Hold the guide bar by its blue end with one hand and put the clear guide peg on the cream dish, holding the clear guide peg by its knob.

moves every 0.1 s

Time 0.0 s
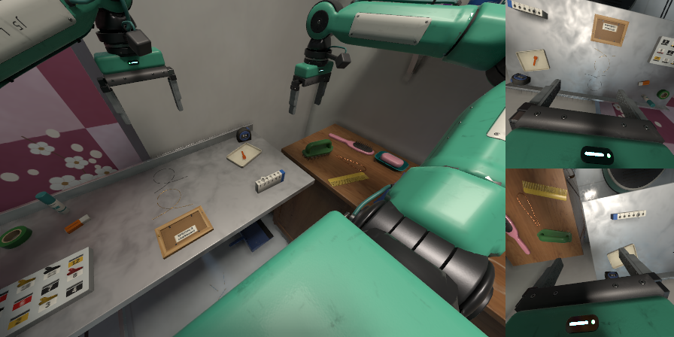C545 R546563388500600499418499443110e620513330 L444549350500600499418500443110e394524278

R500499498 L500499498
R499501496501497500500 L505502499499498499500e505498503
R497505493502492501500 L514505499497496498500e509494503
R495510489503486502500 L525510500496493496500e515490506
R494515486503480503489 L534514501494490495486e519492508
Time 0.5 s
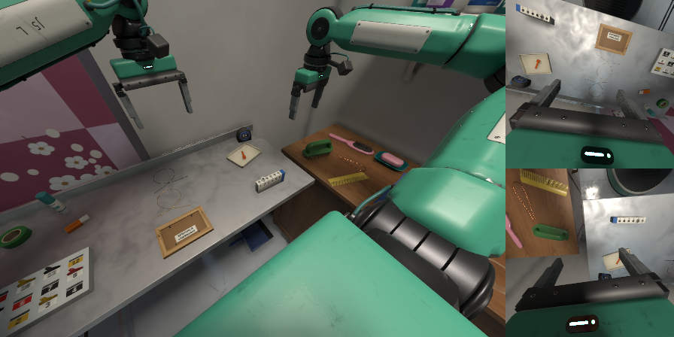C545 R545566385498600502427500431101e623516330 L452552350504600494423500437100e397522279

R493518484504476504500 L539518501493488493500e521503515
R492521483504474505490 L543521502492486492488e521513518
R491523482503474506500 L545523502492486491500
R491523482503473506491 L546524502493486490488
R491523482503473506500 L544525501494486490500
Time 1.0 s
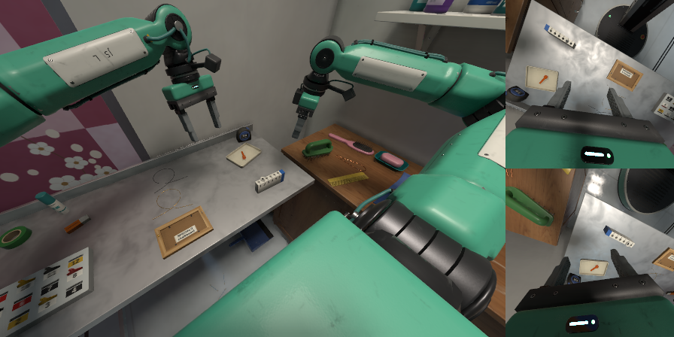C545 R541577377487599505463500407080e630536331 L472563352520597484439499421072e407527287

R491523482502473506490 L544526500494486490488
R491524484501473506500 L543528501494486489500
R492525485500473505491 L542529501495486489488
R493526486499473505500 L539531500496486489500
R493526486499473506494 L536533499497486489492
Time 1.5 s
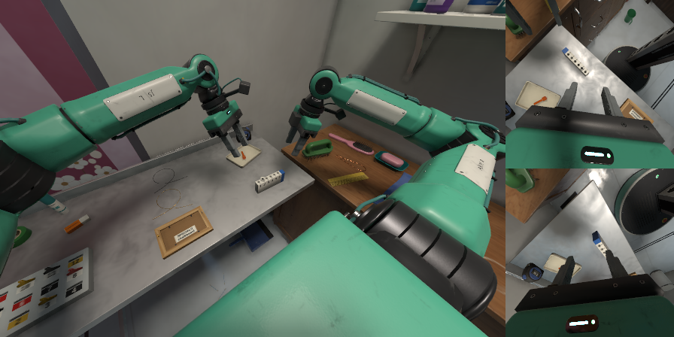C545 R537592369474597495518500402055e631562333 L497580353544588482464500407040e412541293

R494526487499474506500e498531499 L531534499497486489500e498530504
R495523490499477505500e499515499 L526533499498488489500e496528503
R496519493498481504500e499506500 L518528498499490491500
R497513495498486503500 L511522498499493494500
R498508496499491502500 L506513498500496496500
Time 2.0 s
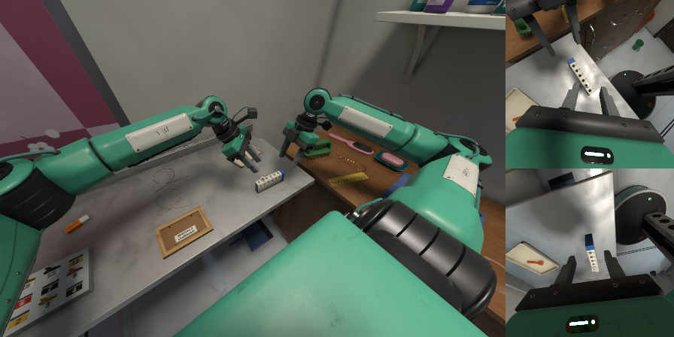C545 R534603366470594482551500414055e631572332 L508596353560579488482500402040e410555293

L502505498500498498500
hold
hold
hold
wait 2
R501498497 L499498498
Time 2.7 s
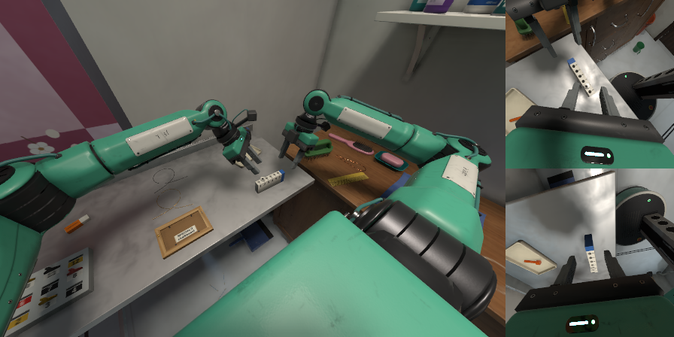C545 R534603365470594482552500415055e630572332 L508596353561579489483500402040e409556293

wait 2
L500499498
hold
R500500499
R500509499 L501502499
R499519499501500499500 L503506500
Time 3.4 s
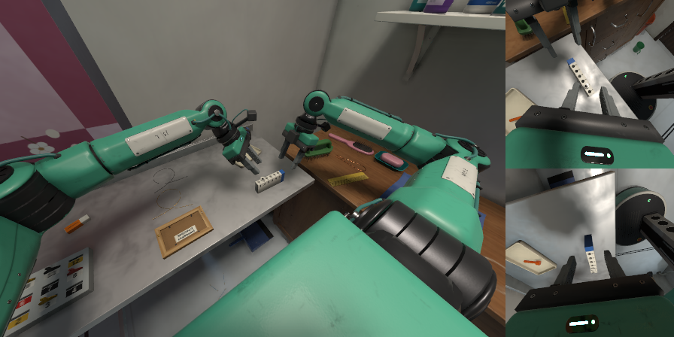C545 R534605365470594482552500415055e630573332 L508597353561579489483500402040e409556293

R497529497 L505509500
R496532496501500500492 L505510500
R495526496 L504511499
R496516496501500500490 L504510498
R497508497 L503508498
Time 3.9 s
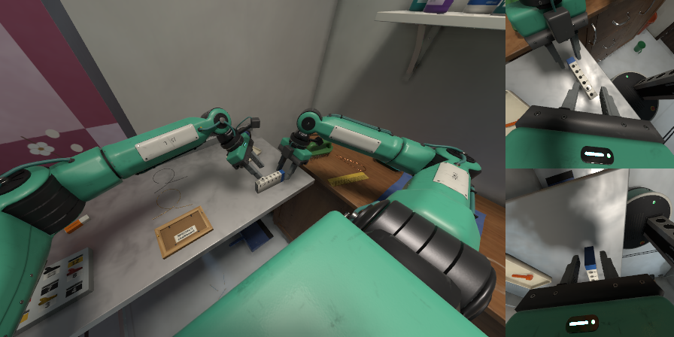C545 R533618364471594483552500415040e630579331 L510602353560579489483500402040e411560294

R498504497500500500500 L502505498
L501502499
L500500499
hold
R501498499500500500460
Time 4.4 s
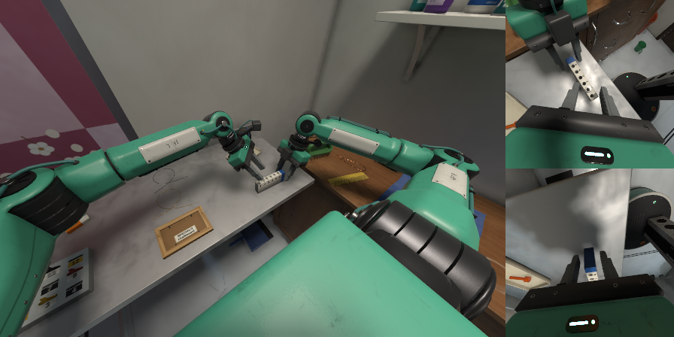C545 R532620364471594483552500415040e630580331 L511604353561579489483500402040e412561294

hold
R500499498
hold
hold
hold
L502506498
